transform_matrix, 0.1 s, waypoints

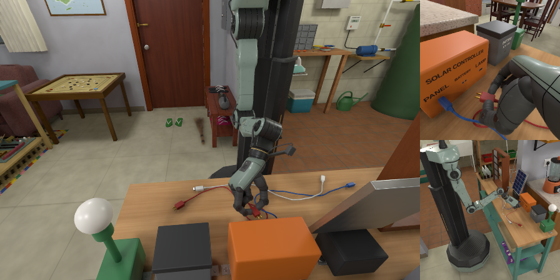R 489 393 45, 15 46 -88, 95 -31 0, 6, tips 23 36 129, 25 70 132, 8 54 76, -14 52 68. Base. Camera 837 583 557, -57 -62 -55, -73 68 -1
matrix: 0.275 0.950 0.150 0.489 0.831 -0.313 0.459 0.393 0.483 -0.001 -0.875 0.045; gripper: 0.006; thumb: 0.023 0.036 0.129; index: 0.025 0.070 0.132; middle: 0.008 0.054 0.076; ring: -0.014 0.052 0.068
base: 0.000 0.000 0.000

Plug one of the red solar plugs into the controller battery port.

matrix: 0.321 0.930 0.176 0.493 0.814 -0.366 0.450 0.397 0.483 -0.001 -0.875 0.043; gripper: 0.000; thumb: 0.024 0.051 0.122; index: 0.028 0.052 0.121; middle: 0.008 0.054 0.078; ring: -0.014 0.051 0.069
base: 0.000 0.000 0.001
